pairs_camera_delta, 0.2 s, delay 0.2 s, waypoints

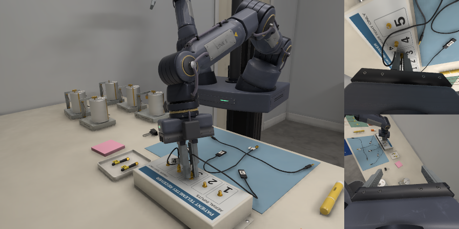R -132 -436 932, -9 82 -57, -92 -29 -28, 110. L 40 124 540, 12 99 7, 95 -13 27, 8. Camera 346, -4 -95 -32

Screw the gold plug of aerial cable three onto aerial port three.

R: position x=+0 y=+0 z=-1 rotation rx=+0.0 ry=+0.0 rz=+0.0 | L: position x=+2 y=+0 z=+0 rotation rx=+1.2 ry=+28.4 rz=+9.3 grip=-3
